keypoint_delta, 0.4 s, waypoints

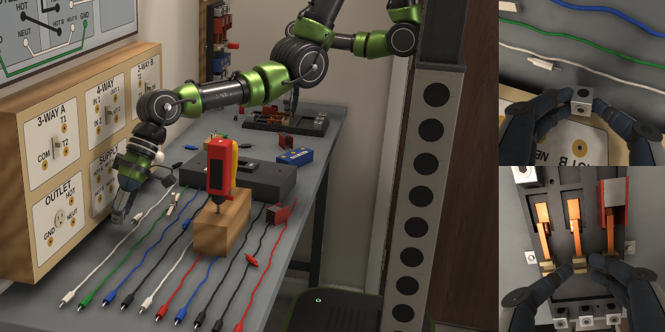R 148 584 1929, -1 100 1, 26 -1 97, 20, tips 0 -20 145, 12 17 147, -12 18 147. L -249 588 1169, -34 92 18, -10 15 -98, 20, tips 0 19 145, 12 -18 146, -12 -18 147. Base. Camera 1492, 1 38 93, 100 -4 0

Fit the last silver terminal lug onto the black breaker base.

R468474554424483496423490505t500500500i500501500m500501500 L500500500502498514499502485t500492498i500507498m500506498 B500500500
